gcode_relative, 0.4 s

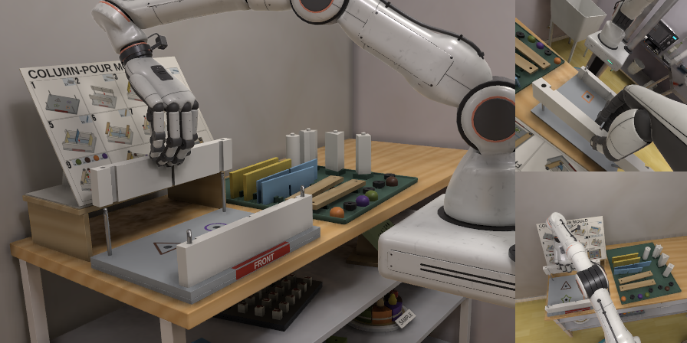R 642 198 192, 18 1 -98, -98 -7 -18, 17, tips 21 47 177, 30 86 179, 5 84 178, -17 81 173, -39 82 156. Base. Camera -218 1007 426, 60 -77 -23, -79 -61 -4

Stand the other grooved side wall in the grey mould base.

G91 G1 X1.5 Y3.3 Z-1.2 A0.0 B1.8 C0.7 S2.0
